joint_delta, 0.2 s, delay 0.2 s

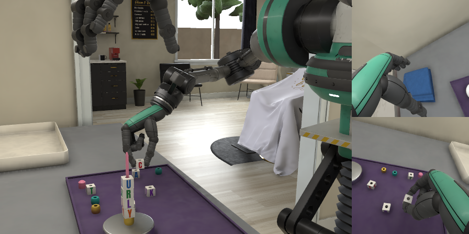R joints -38 61 24 134 39 -52 68, 395 -313 72, 16 35 -92, 91 -41 0, 5, tips 15 33 124, 16 61 126, 7 44 70, -10 40 61, -21 40 56. L joints 83 7 -49 85 36 -108 50, 553 -13 336, 0 0 -100, -100 0 0, 96, tips 15 12 123, 21 -106 124, 4 -106 125, -13 -107 122, -28 -104 102. Torso joints 305. Camera 742 387 337, -52 -83 -20, -84 53 0

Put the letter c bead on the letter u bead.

R671660356500540491610495t501512497i502489496m500500496r500500497l500500497 L498501499502500500501500 T501
